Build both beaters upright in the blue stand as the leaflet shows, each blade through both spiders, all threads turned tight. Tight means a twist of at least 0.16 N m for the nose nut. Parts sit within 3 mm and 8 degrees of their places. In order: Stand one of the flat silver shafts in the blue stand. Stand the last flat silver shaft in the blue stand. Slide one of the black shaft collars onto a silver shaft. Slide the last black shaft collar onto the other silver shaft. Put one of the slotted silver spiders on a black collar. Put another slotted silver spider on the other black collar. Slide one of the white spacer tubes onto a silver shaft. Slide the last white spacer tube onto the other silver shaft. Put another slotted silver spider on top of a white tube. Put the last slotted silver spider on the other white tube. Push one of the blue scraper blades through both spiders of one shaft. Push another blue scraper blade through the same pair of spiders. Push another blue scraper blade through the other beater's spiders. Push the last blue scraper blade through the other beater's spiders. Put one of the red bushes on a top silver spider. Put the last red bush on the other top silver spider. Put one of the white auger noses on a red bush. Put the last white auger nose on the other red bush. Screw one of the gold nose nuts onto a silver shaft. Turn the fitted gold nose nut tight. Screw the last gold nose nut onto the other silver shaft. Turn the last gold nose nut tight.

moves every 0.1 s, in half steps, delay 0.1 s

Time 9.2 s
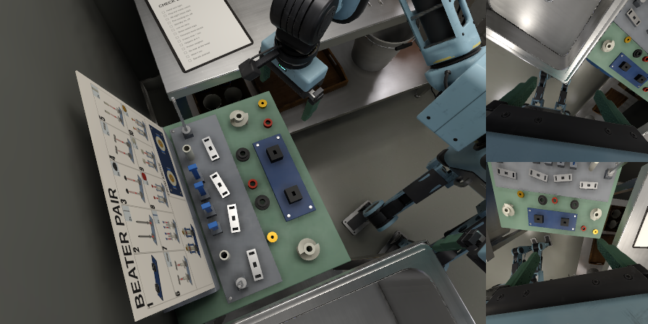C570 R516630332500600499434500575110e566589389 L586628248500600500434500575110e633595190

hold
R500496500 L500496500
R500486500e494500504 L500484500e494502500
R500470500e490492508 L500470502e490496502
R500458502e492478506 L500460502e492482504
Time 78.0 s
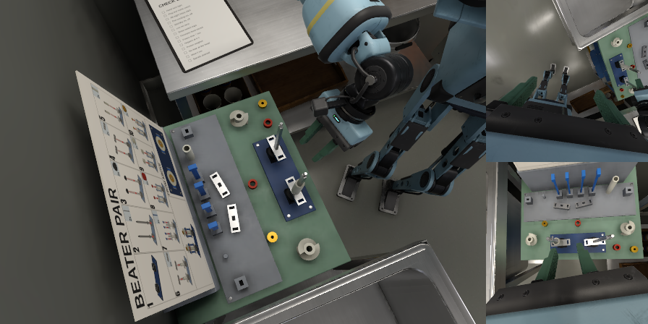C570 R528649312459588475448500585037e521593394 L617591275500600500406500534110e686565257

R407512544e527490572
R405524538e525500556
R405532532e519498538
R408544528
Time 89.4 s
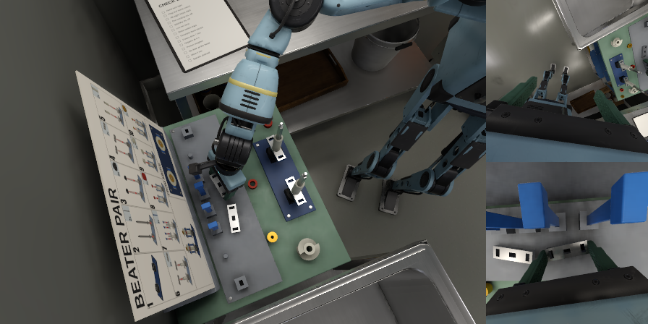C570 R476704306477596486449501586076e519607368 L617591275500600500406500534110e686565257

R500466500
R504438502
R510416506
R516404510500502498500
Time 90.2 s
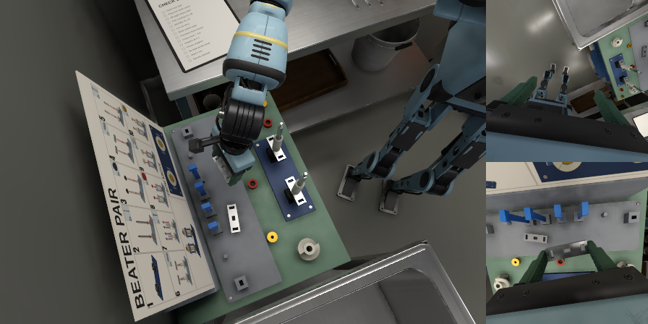C570 R482674309477596486451501587076e519596384 L617591275500600500406500534110e686565257

R542410525500506498500
R551418529500506498500
R559426535500506500500
R569442541502508500500
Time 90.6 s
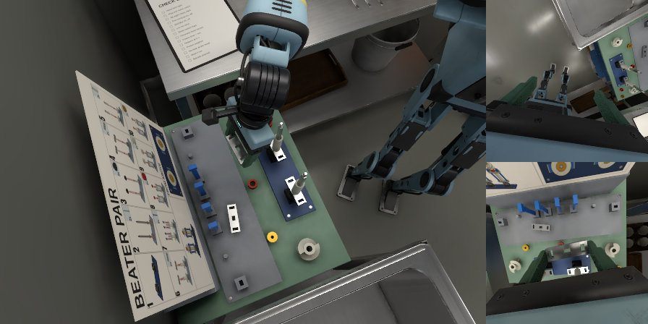C570 R492655315477596487455501589076e521592395 L617591275500600500406500534110e686565257

R577462545502508498500e517498550
R581486547500508498500e521500552
R577504545500508500500e519502542
R559510535
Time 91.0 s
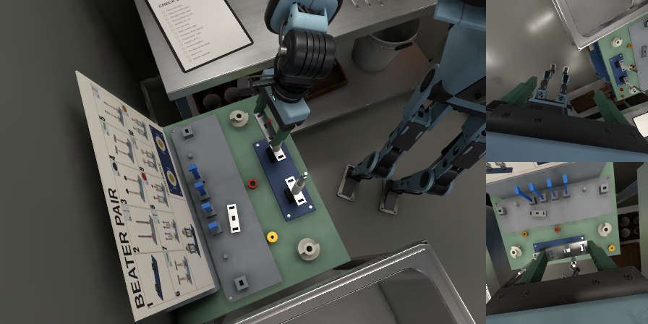C570 R509649325476596489460501592076e525591407 L617591275500600500406500534110e686565257

R538506519500502498500
R520508512
hold
hold
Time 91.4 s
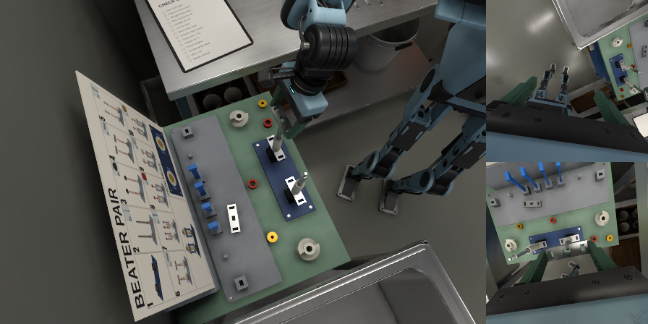C570 R516650329476597490462501592076e527591411 L617591275500600500406500534110e687565257

hold
R500510500500502500500
R500520500
R500524500
R500526500
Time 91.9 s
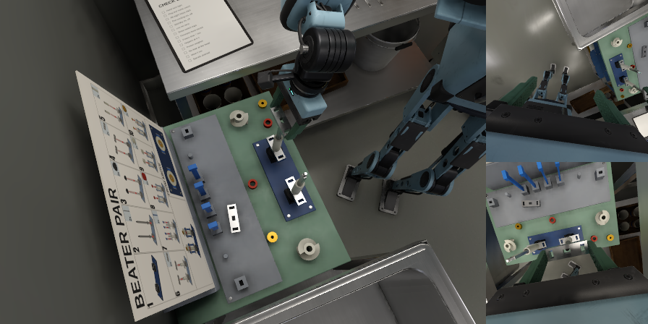C570 R516652329477597490463501593076e527591411 L617591275500600500406500534110e687565257

R500534500
R500542500
R500558500500496502500
R500568500500494500500
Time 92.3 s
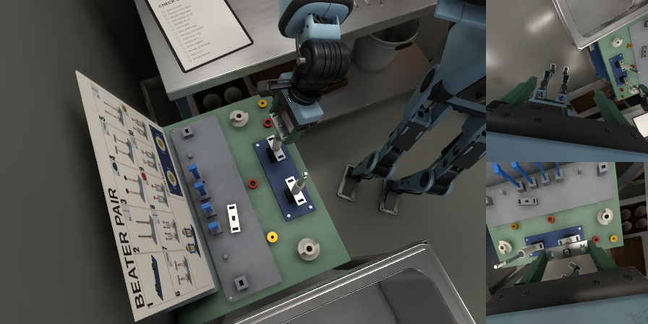C570 R516660329476597490463501593076e527591410 L617591275500600500406500534110e687565257

R500554500
R500532500498498500500
R502514500
hold
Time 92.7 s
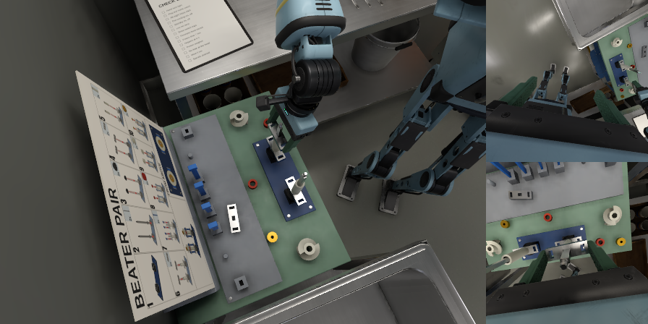C570 R515671329477597489460501592076e525591407 L617591275500600500406501534110e687565257

hold
hold
R500502500502500500510
hold
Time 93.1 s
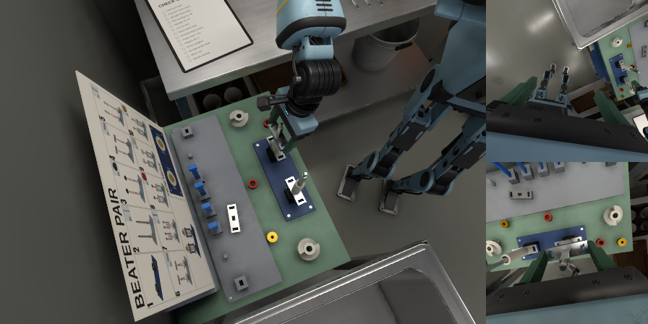C570 R516671329476596489460501592076e525591407 L617591275500600500406500534110e687565257

R500502500
hold
R500498502
R504484502
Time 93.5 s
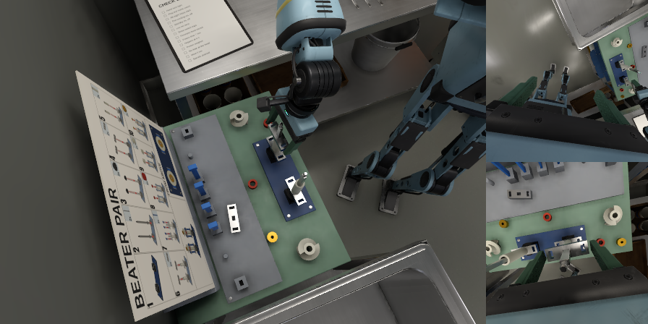C570 R516672329476597489460500592086e525591406 L617591275500600500406500534110e687565257

R506466500
R500450492500502500500
R490440478500504500500
R471444450500506500500
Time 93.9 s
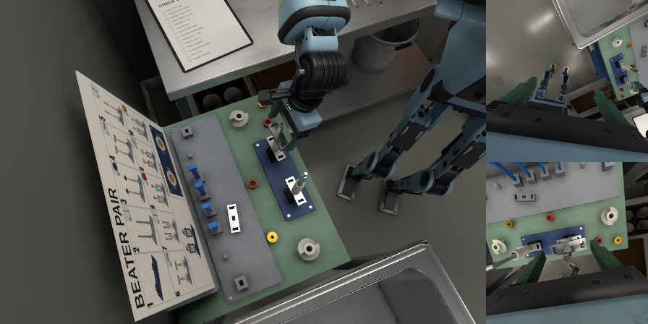C570 R516663328476597489461500592086e526591408 L617591275500600500406500534110e687565257

R453458429500508500500
R443486417500510500500
R439514417500512500500
R439538419500512500500
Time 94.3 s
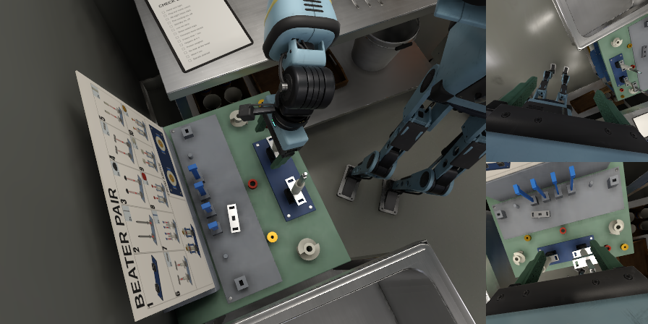C570 R505657312476597491467500594086e521592396 L617591275500600500406501534110e687565257

R443554425498512500500
R449570433500510502500e493518414
R455580437500510502500e496520410
R463586441498510502500
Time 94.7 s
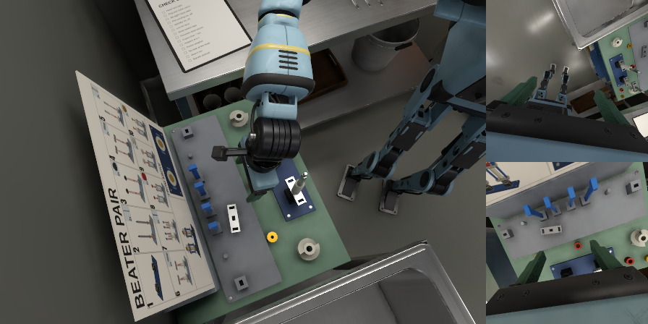C570 R493670297476597493475500597086e518596376 L617591275500600500406501534110e687565257

R471592448498510502500
R479596456500508502500
R485594464
R490574474498502500500
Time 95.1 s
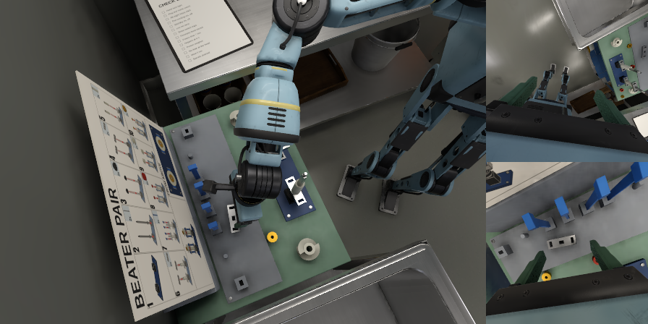C570 R488689286475597495482500598086e519603358 L617591275500600500406501534110e686565257

R494548484498502500500
R498524494
hold
hold
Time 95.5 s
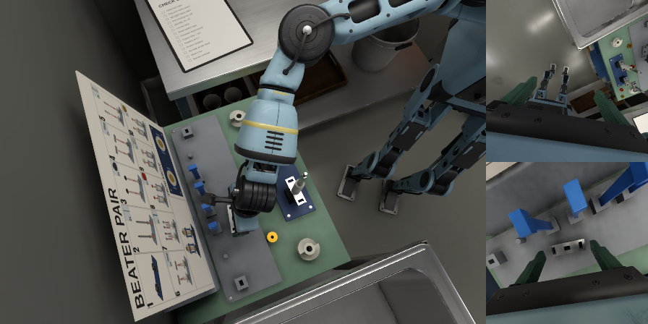C570 R486698282475597495483501599086e522610350 L617591275500600500406501534110e686565257

hold
R498518500500500502500
R498532498
R500530498
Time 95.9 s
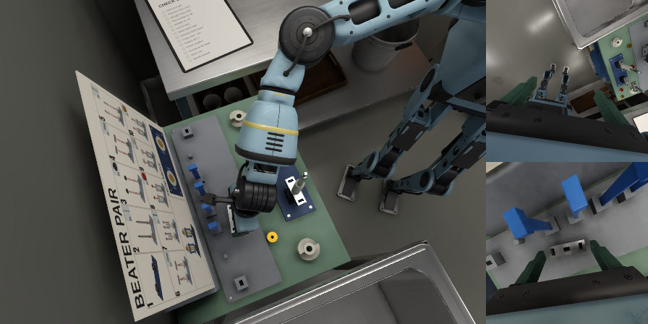C570 R486700283474597495483501599086e523610350 L617591275500600500406500534110e686565257

R500518498
R500510500
hold
hold
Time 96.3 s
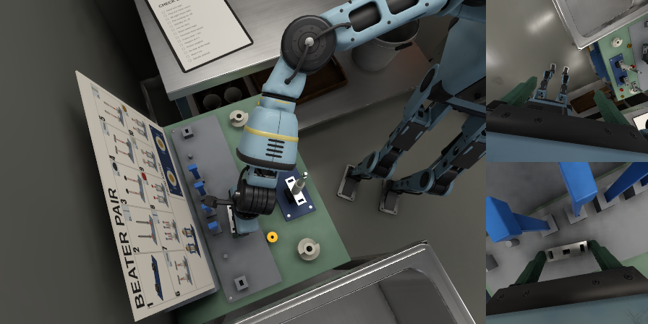C570 R486704282474596495483501599086e524613348 L617591275500600500406500534110e686565257

R500500500500500500460
R500500500500500500460
R500500500500500500460
R500500500500500500490
R500498500500500500490
R500486500500500500490
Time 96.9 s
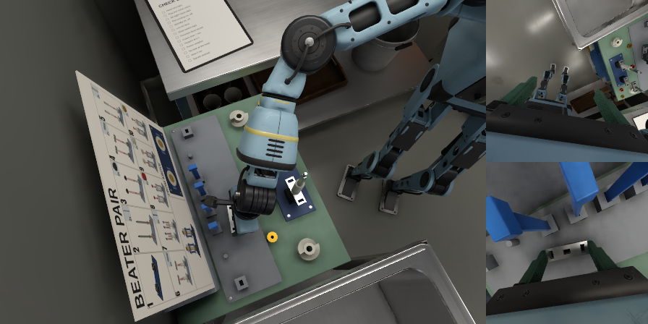C570 R486704282474596495483501598076e524613348 L617591275500600500406500534110e686565257

R500468500e494476508
R504440502
R508416504500498500500
R516406508502496500500
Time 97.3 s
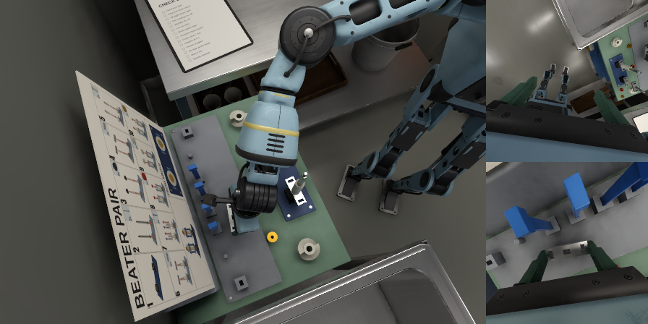C570 R486697282474596494483501598076e522608350 L617591275500600499406500534110e687564257

R522402508500496500500
R528402510500494498500
R532404513502494498500
R538404515502494500500
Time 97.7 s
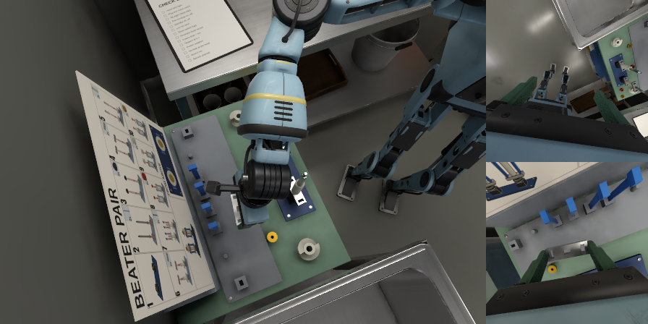C570 R491676284475596493479501598076e519600360 L617591275500600500406500534110e687565257

R544408517500492500500e493466538
R552416521500492500500
R562424525500492498500
R573440531500490498500
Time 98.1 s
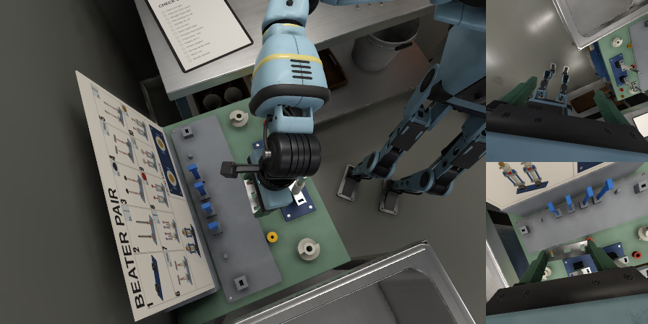C570 R501657288475596492473501596076e518593368 L617591275501600500406501534110e686565257

R581462535502490500500
R585486535502490500500
R583504531500490498500
R562512525500492498500
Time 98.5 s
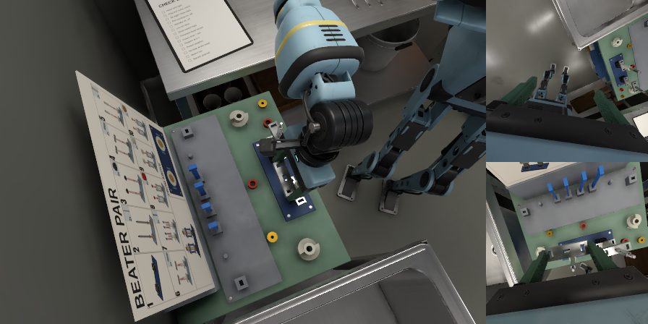C570 R518648295475596490466501594076e518592376 L617591275500600500406500534110e686565257

R540508515500494500500
R520504508
hold
hold
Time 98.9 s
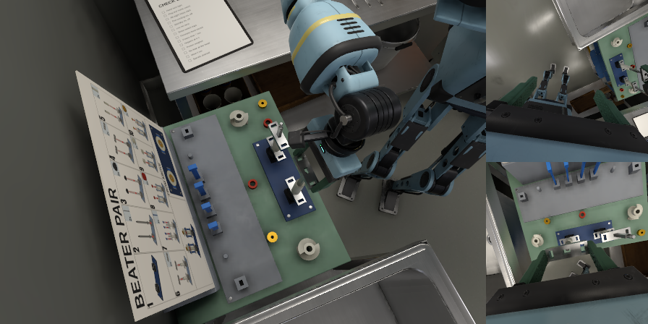C570 R527650299475596489462501593076e518592378 L617591275500600500406500534110e686565257

hold
R500508498502500498500
R500518498
R500526500
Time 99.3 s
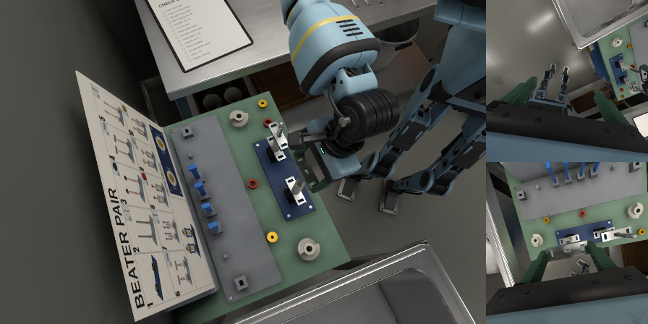C570 R527651298477597490462500593076e518592377 L617591275500600500406500534110e686565257

R500528500
R500534500
R500542500500498500500
R502558500500496500500
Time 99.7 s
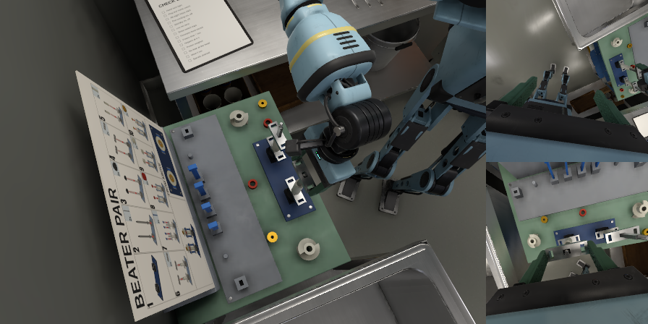C570 R527658298477597490462500593076e518594377 L617591275500600500406500534110e686565257

R500568500498494500500e502508488
R500556500
R500530500
R502514502
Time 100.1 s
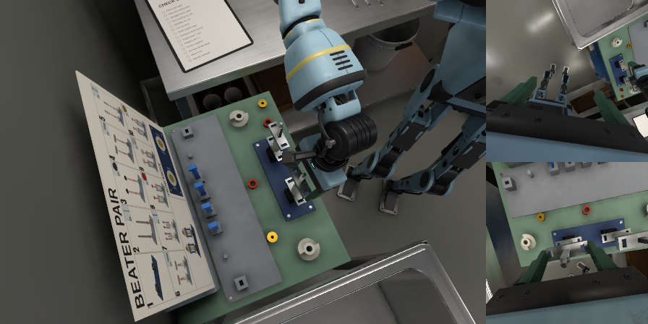C570 R527671298477597489460501591076e518596375 L617591275500600500406500534110e686565257

R500504500500498500500
hold
hold
R500504500502500500510
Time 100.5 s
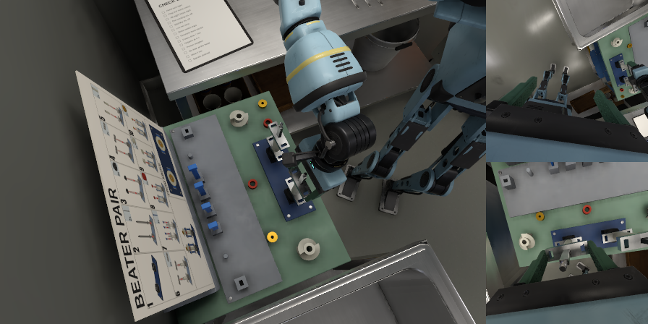C570 R527671298477597489459501591076e518596375 L617591275500600500406500534110e686565257

hold
hold
hold
R500496502
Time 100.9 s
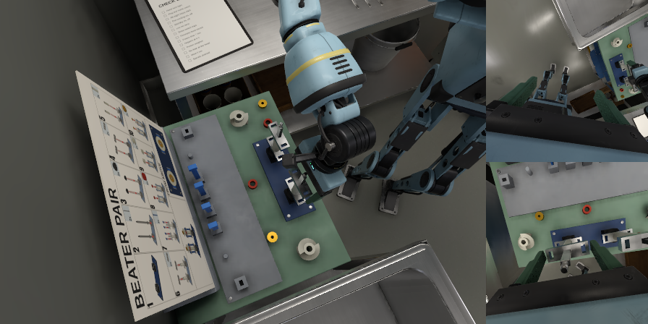C570 R527672298477597490459500591086e518596374 L617591275500600500406500534110e686565257

R502486502
R504472502
R500456500
R490446494498500502460
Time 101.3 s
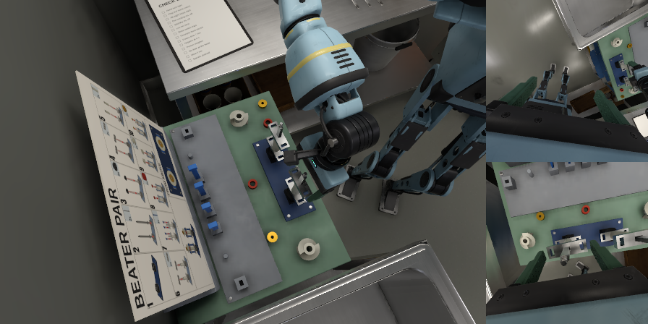C570 R528668299477597489459500591086e518596375 L617591275500600500406500534110e686565257

R466442481496502504460
R439448469496502508460
R421468459496502512463
R411490456494502516500
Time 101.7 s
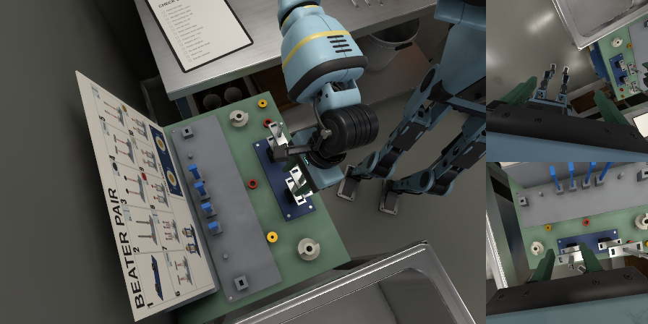C570 R518656294472595487460501591041e518593376 L617591275500600500406500534110e686565257

R409512456490502518500
R411528458490502520500
R415542461490502524500
R417550463488502526500e503514466
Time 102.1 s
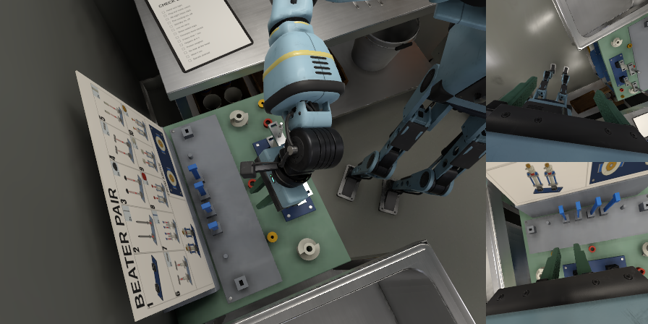C570 R499659285459590483461500592026e518595371 L617591275500600500406501534110e686565257

R423556467488502526500e503516466
R431552471488502524500
R450546481492502520500
R468524487492500514500
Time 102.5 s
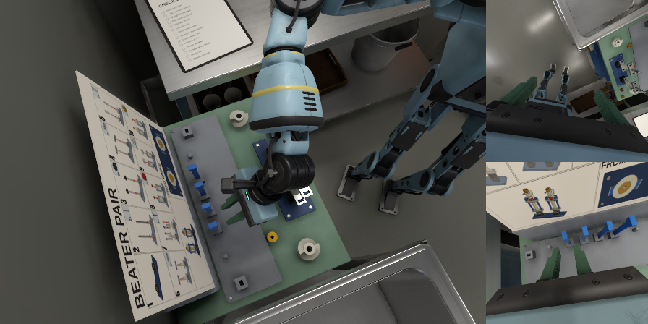C570 R483671278444580478463500593026e518599363 L617591275500600500406501534110e686565257

R488512494496500506500
R496506500
hold
hold
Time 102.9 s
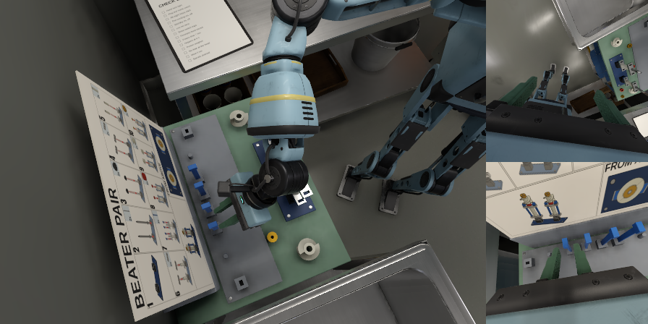C570 R480673277440577476464501593026e519601361 L617591275500600500406500534110e686565257

R492514496498500502500
R482528492498502504500
R480530490
R484520492
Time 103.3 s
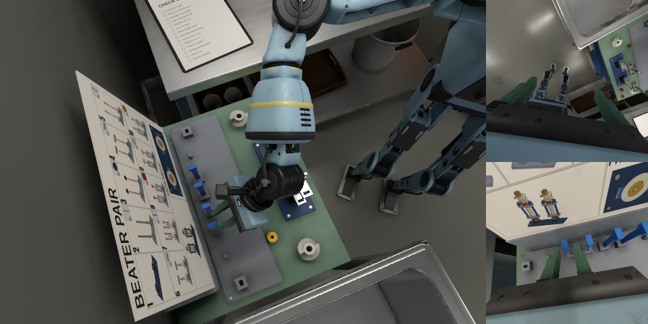C570 R477677276439575476465501594026e519602359 L617591275500600500406500534110e686565257

R492508496
R498502500
hold
R500500502500500500474
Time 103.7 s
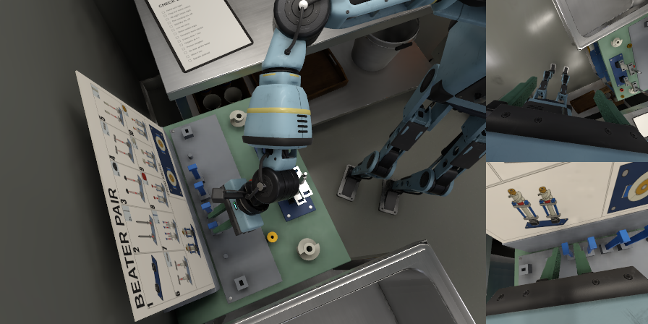C570 R476678275439575476465501594026e520604357 L617591275500600500406500534110e686565257

hold
hold
hold
R500498500
R500484500
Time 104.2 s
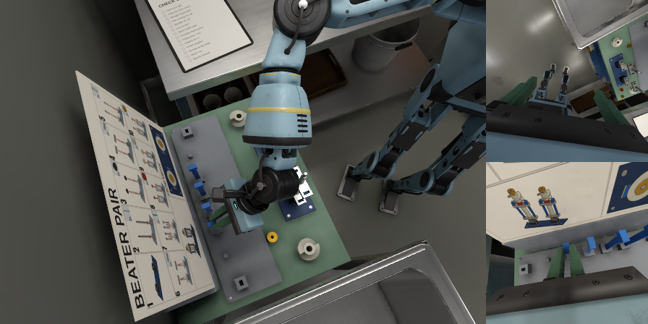C570 R476678275439575476465501594011e520604357 L617591275500600500406500534110e686565257

R500464500
R506436500
R516414504
R538410511e493464534
